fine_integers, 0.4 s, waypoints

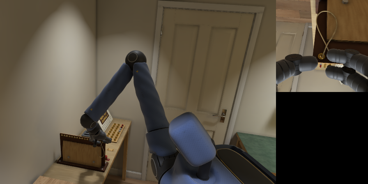R 322 -781 244, -26 -58 -77, 91 -42 0, 13, tips 0 -18 159, 15 17 160, -15 17 160. Base. Camera 442 474 1073, -26 -91 -33, -97 25 7
32220,-78075,24364,22380,14345,-7993,1275,0,-1847,15870,1517,1679,15994,-1517,1676,15984,0,0,0

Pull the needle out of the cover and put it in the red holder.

31986,-78516,25354,24186,15504,-5053,1275,0,-1875,15891,1517,1654,15968,-1517,1633,15996,0,2,-3
